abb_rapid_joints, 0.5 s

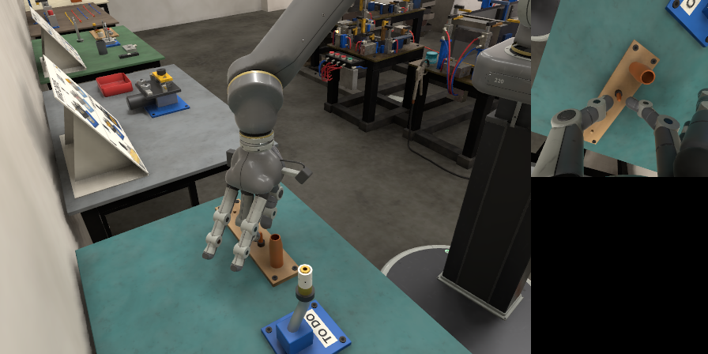R joints 18 56 -2 79 -7 50 -56, 693 -202 61, 6 2 -100, 94 34 7, 20, tips 0 -22 176, 30 125 157, 0 21 178, -30 124 158. Torso joints 854. Camera 1031 270 561, -50 -66 -55, -77 63 -6
MoveAbsJ [17.8,55.7,-1.6,78.9,-7.4,49.5,-55.7], vmax, fine, tool0;
g_MoveTo 19.9;
Set_thumb [0.0,-22.5,175.7];
Set_index [30.3,124.5,156.9];
Set_middle [0.0,20.7,178.3];
Set_ring [-30.3,124.0,157.7];
Set_torso [853.6];

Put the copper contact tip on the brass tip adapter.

MoveAbsJ [17.9,57.6,-1.4,78.5,-6.8,47.7,-55.2], vmax, fine, tool0;
g_MoveTo 20.1;
Set_thumb [0.0,-22.7,175.7];
Set_index [30.3,123.9,157.6];
Set_middle [0.0,20.2,178.2];
Set_ring [-30.3,124.5,156.4];
